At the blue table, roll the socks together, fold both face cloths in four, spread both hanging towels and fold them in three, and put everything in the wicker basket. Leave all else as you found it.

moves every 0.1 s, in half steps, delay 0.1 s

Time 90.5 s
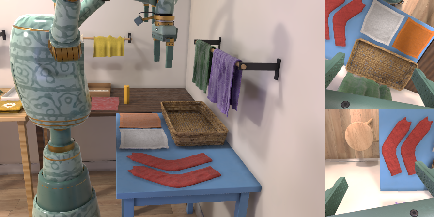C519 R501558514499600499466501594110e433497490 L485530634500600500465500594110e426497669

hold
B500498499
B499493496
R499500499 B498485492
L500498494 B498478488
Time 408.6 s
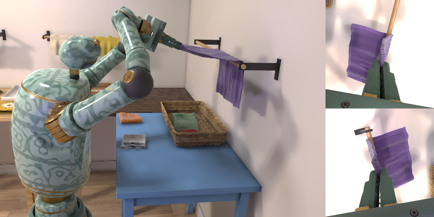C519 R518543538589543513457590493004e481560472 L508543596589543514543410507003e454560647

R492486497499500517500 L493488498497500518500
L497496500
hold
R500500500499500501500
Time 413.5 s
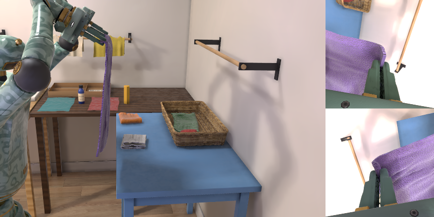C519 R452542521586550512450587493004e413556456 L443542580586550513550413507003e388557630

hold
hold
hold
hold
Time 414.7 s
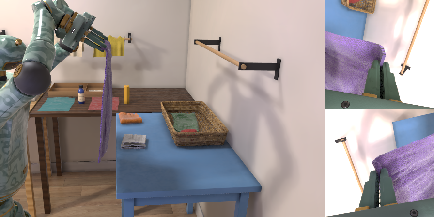C519 R452549521584553512448585493004e414559454 L443549580584553513552415508003e388559633

R500582500498498507500e521540481 L499582501500498506500e513536523
R501590499498500507500e524546482 L499588501498500507500
R503592497500500506500 L500592500499500508500
R501590499500500506500 L500592500499500508500
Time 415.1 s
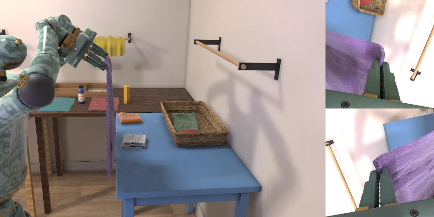C519 R452566521582556512444583491004e418567450 L443566580582556512555417509003e390566638

R499586499499500508500 L497586500
R500582500 L499582501500500506500
R500580500498500507500e517546493 L499580501498500507500e516544509
R501580499498500507500 L500580500499500508500
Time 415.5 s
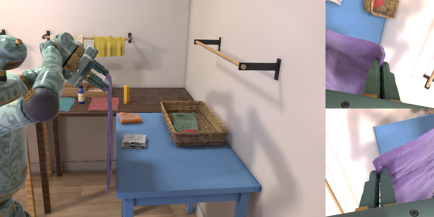C519 R453587521579560512441580491004e423578446 L443587580579560512559420509003e393577642

R501580499499500508500 L500578500498500507500
R501580499499500508500 L500580500498500507500
R500580500498500507500 L499580501498500507500
R500580500498500507500e513554499 L501580501498500507500
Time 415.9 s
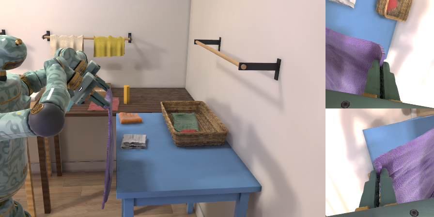C519 R453602520576564512437577490004e425585445 L444602580576563512563423510003e395584644

R500582500498500507500 L500580500498500507500
R501580499500500506500 L500580500501500507500e511558501
R501578499500500506500 L500578500501500507500
R501576499499500508500 L503578500498500507500
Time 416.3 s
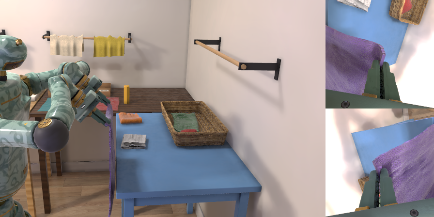C519 R454619520574567511434574490004e427597444 L444619580573567511566426510003e397595645

R503572500499500508500 L503572500498500507500
R504572502498500507500 L504570502500500506500
R510570502498500504500 L510570502500500506500
R518570503500500506500 L517572504498500504500
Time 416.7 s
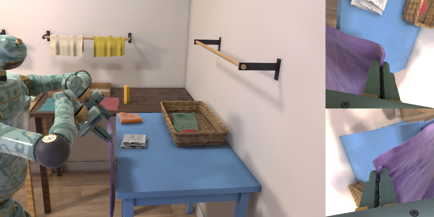C519 R454635520570571511430571489004e427608444 L445635581570571511570429511003e398607645

R528572505 L528572505498500504500
R537574505501500504500 L537574505498500504500
R544574507500500506500 L542574505498500504500
R546568507 L545568506498500504500
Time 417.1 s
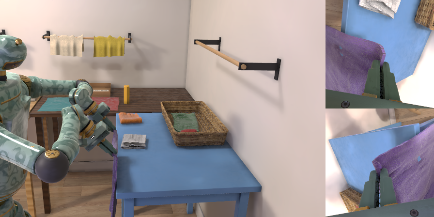C519 R460651521567573510428568489004e426620444 L451651582567573511572432511003e396620645

R544560507500498503500 L544558507498500504500
R539550505501500504500 L539550505498500504500
R530534503500500506500 L530536503498500504500
R520522504 L520524501
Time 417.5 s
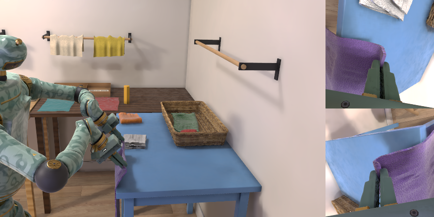C519 R469664523565575510425566489004e424628445 L460664583565575510574434512003e395627643

R508510503 L510508502500500503500
R501502501501500501500
hold
R499498499 L499498499
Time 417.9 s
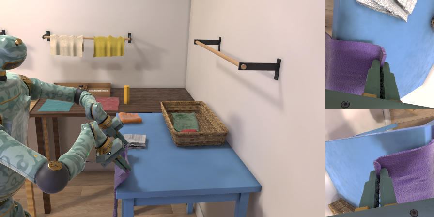C519 R472668523564577510424564488004e424629446 L463668583563577510576436512003e396629642

hold
hold
hold
hold
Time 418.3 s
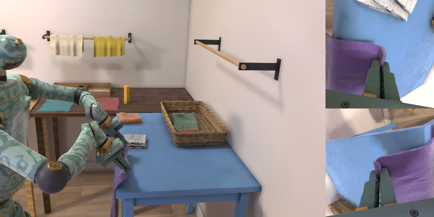C519 R472668523563577510424564488004e424629446 L463668583563577510576436512003e396629642

B502500500
B504500500
B506500500
B508500500
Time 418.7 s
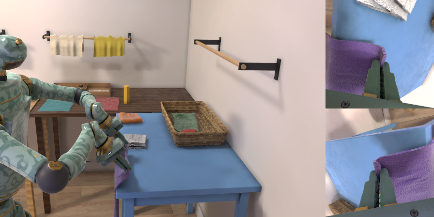C519 R473668523563577510424564488004e426629446 L464668583563577510576436512003e397629643

B510500500
R500500500 B512500500
B514500500
B515500500
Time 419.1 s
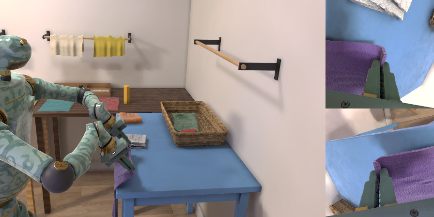C519 R477668524563577510424564488004e431629447 L468668584563577510576436512003e402629643

B516500500
B518501500
B520501500
B520500500
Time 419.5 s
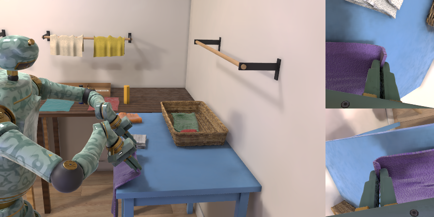C519 R484667525563577510424564489004e438629449 L475667585563577510576436512003e410629645

B521500501
B522500501
B524500500
B525500500
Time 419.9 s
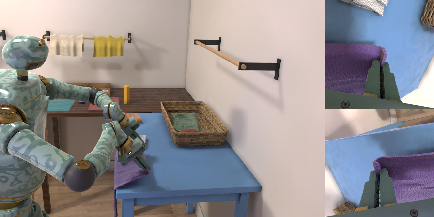C519 R493668527563577510424564488004e447629450 L484668587563577510576436512003e418629646

L500500500 B525500500
B525500500
B525501500
B525501500
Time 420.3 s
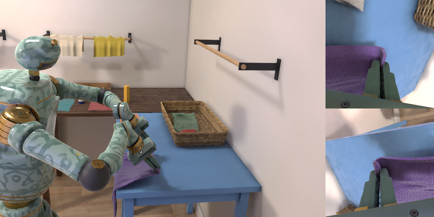C519 R503668528563577510424564488004e455629451 L493668588563577510576436512003e426629647

B525500500
B525500500
B524500500
B523500500
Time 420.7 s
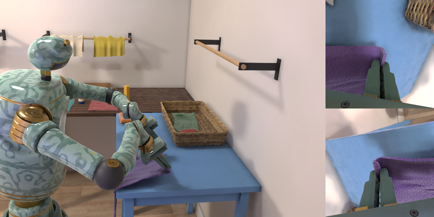C519 R514668530563577510424564488004e468629453 L505668590563577510576436512003e439629650

B523500501
B522501501
B522501500
B520500500
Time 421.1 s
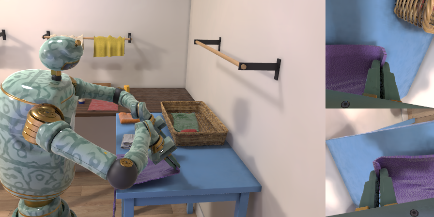C519 R523668532563577510424564488004e475629455 L513668592563577510576436512003e446629651

B518500500
B517500500
B516500500
B515500500
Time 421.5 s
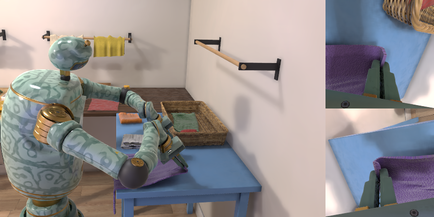C519 R530668533563577510424564488004e483629456 L521668593563577510576436512003e454629652

B513500500
B511500500
B509500500
B507500500
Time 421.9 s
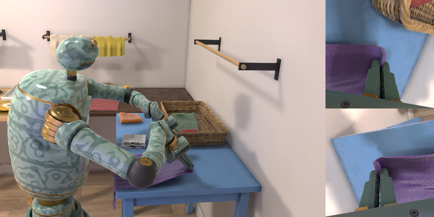C519 R537668534563577510424564488004e489629457 L527668594563577510576436512003e460629653

B505500500
hold
hold
hold
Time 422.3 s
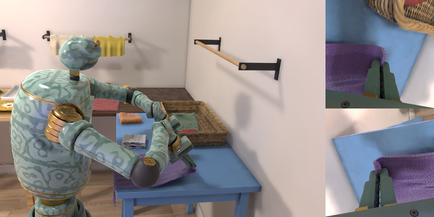C519 R538668534563577510424564488004e491629457 L529668594563577510576436512003e462629653

hold
hold
hold
hold
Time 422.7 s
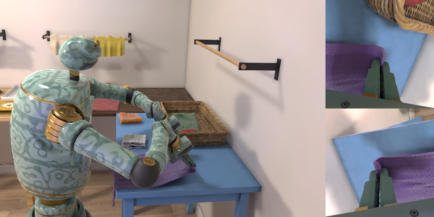C519 R538668534563577510424564488004e491629457 L529668594563577510576436512003e462629653

hold
hold
hold
hold
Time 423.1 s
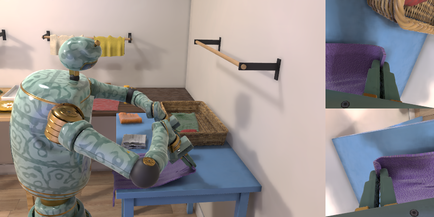C519 R538668534563577510424564488004e491629457 L529668594563577510576436512003e462629653

hold
hold
hold
hold
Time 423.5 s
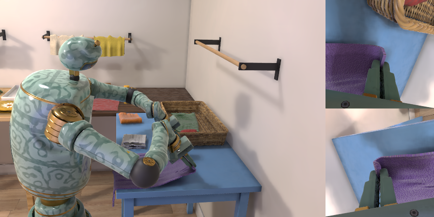C519 R538668534563577510424564488004e491629457 L529668594563577510576436512003e462629653

hold
hold
hold
hold
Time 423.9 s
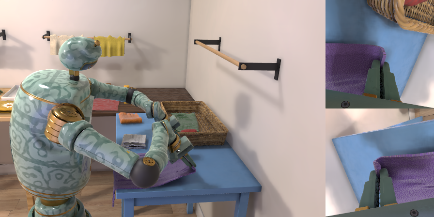C519 R538668534563577510424564488004e491629457 L529668594563577510576436512003e462629653

hold
hold
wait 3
R504500502 L506500500
R513502502500500503500 L513502502500500503500
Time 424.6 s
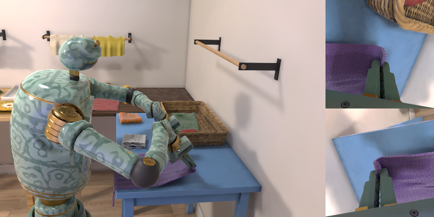C519 R538668534563577510424564488004e491629457 L529668595563577510576436512003e462629653

R522502504498500504500 L524504503498500504500
R531504505498500504500 L534504505498500504500
R541506507500500503500 L544504507500500503500
R546506507501500504500 L549506507500502503500
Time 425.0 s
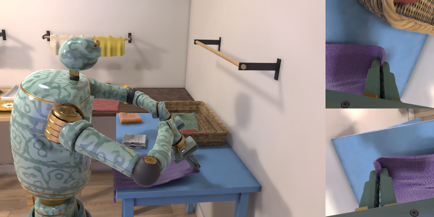C519 R545669535561579509422562488004e492629460 L536669596561579510578438513003e464628651

R549506507 L552508507500502503500
R550508509500500503500 L553508509500500503500
R546508507500500503500 L549508507498500504500
R542506508500500503500 L544508507
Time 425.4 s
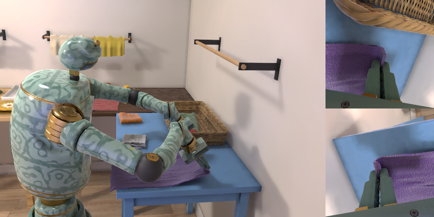C519 R554671537559580509421560488004e493629464 L546671597559580510579440512003e466628648

R541506507500500503500 L541508507
R539508505 L539508505500500500500
R541510507 L542510505500500503500
R542512505499500501500 L542512505
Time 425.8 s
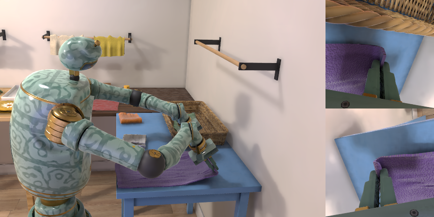C519 R564673538557581509420558488004e495629471 L556673599557582509581442513003e470628641

R541512507500500503500 L542512505
R541512507 L541510507500500500500
R537510505 L535510504
R530508503500500500500 L530508503499500501500
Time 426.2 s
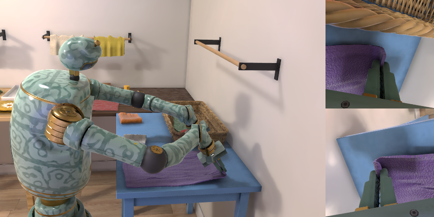C519 R572676540556582509419557487004e496629477 L564676600556582509581443513003e472628636

R520504504 L521506503500500503500
R513502502500500503500 L513502502
hold
hold
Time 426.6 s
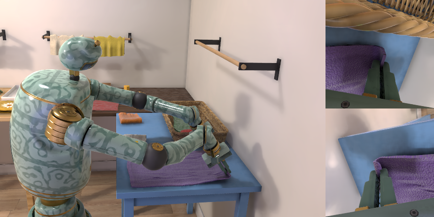C519 R576677540555583509418556487004e497628482 L568677601555583509582444513003e474628631

hold
hold
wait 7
R503500500500500500510 L501500501500500500510
R507502502500500500518 L503502500500500500519
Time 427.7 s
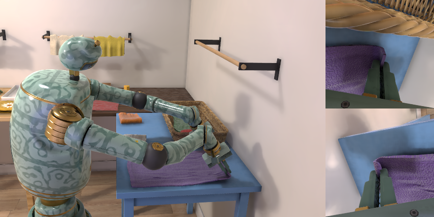C519 R577677540555583509418556487007e497628482 L568677601555583509582444513011e474628631

R507504502 L503504500
R507504502 L503504500
R511502501 L508502501
R515500502500500497500 L514502501
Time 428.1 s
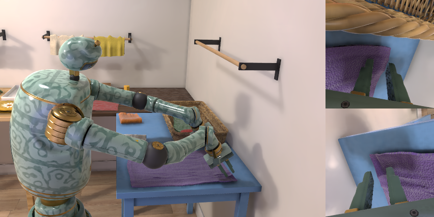C519 R579678541555583509418556487022e497628485 L569678601555583509582444513022e475628629

R518500503 L518500503500500497500
R518502503 L517500504
R517500504500500497500 L517500504
R514500504 L515500502
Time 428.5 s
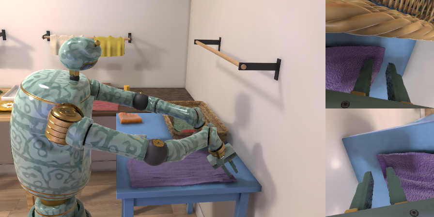C519 R583679542556582509419557487022e497628489 L573679602556582509581443512022e476627626

R510500499 L508500501
L503498500500500497500
L500498500
hold
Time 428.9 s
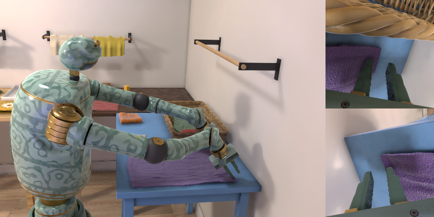C519 R584679542557582509419557487022e497627491 L575679602557582509581442513022e477627624

R497498500 L499498499
R496490498 L497490500
R493482498 L493482501
R489468499 L489470499
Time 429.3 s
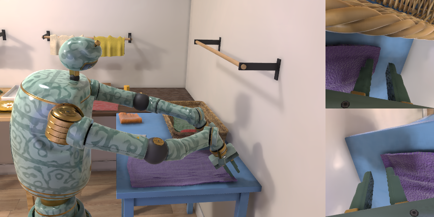C519 R584678541557582509419557487022e497627490 L574678602557582509581442513022e477627625

R485462498 L485460498
R482460497 L482458497
R477462499e503482473 L478462496500500503503e496482525
R471468494500500503500 L470470497500500506500e496482525
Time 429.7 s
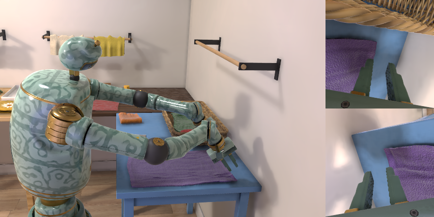C519 R581671541557582509419558487022e498625486 L571670601557582509581442513023e476625629

R459474493499500508503 L461474495498500507500
R448478493498500510500 L448478493499500508500
R437478492498500510500 L435478490499500508503
R424480487498500510500 L423478488499500508500
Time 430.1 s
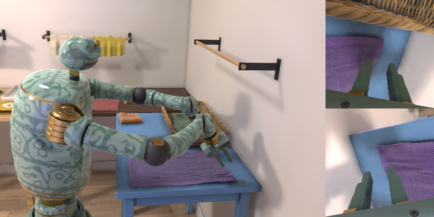C519 R572665540553584508417554487025e498623479 L562665600553584508583446513028e474623635

R416480486498500510504 L417480488498500510500
R410484486498500510500 L411484488498500510500
R410488486499500511500 L410488486499500511503
R413492486499500511500 L411492488499500511500
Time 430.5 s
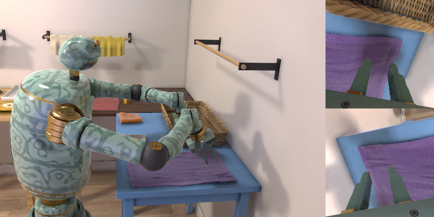C519 R552661536547588507413548487029e496621467 L543661597547588507587452513031e469621646

R413496486498500510500 L414496488499500511500
R414500488498500513500 L414498488498500513500
R414502488498500515500 L414502488498500515500
R410504486496500517500 L410504486497500518500
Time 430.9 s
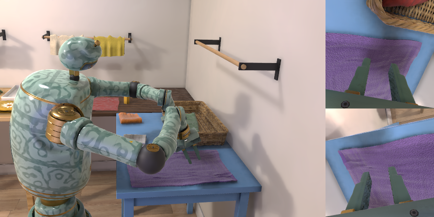C519 R535661534541591507410541486029e494619460 L525661594540591506590459514031e466618652

R406506484496500517500 L407506486497500518500
R405506486497500518500 L406506487498500515500
R407508486497500518500 L406508487498500515500
R409508487497500518500 L407508486499500517500
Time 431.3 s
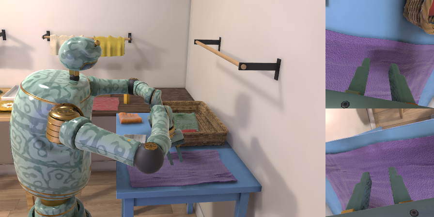C519 R518662531531595505406532486029e494617457 L508662592532595505594468514031e464616655

R413508486496500517500 L413508486497500518500
R420510488496500517500 L420510488497500518500
R427512490496500517500 L427512490499498517500
R433514490499500514500 L433514490499500514500
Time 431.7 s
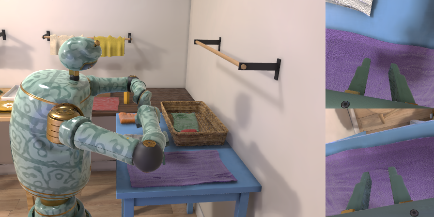C519 R501664528521598503403521485029e493614454 L491664589520598503597479515031e462613657

R435518490499500511500 L437518489498500510500
R438524491498500510500 L438524491497500508500
R442530492498500507500 L441528491499500508500
R447532494498500507500 L447530491499500508500
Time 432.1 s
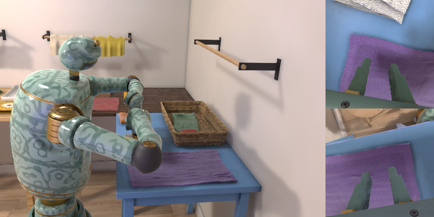C519 R487668526513599502402514485029e492614453 L478668587514599502598486515031e462614657

R454528493499500508500e497526503 L454528493499500508500
R465522494499500508500 L466522495498500507500
R478514496498500507500 L476516497498500507500
R489506499 L487506498
